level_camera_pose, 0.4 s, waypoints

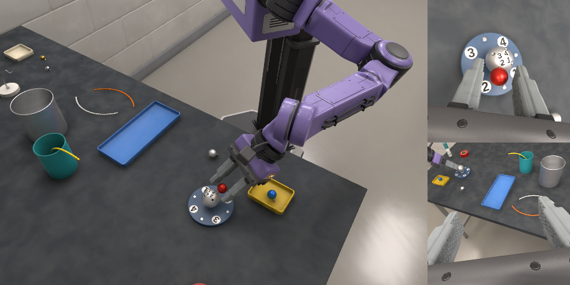R -178 271 996, -11 44 -89, -99 -2 11, 94. L 16 569 379, -62 77 -17, -49 -21 85, 37. Camera 636, -1 75 67, 100 1 0
R456568499489544411401498511094 L504642345438577483451479585037

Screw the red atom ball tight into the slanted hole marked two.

L504642345434565462426436520037
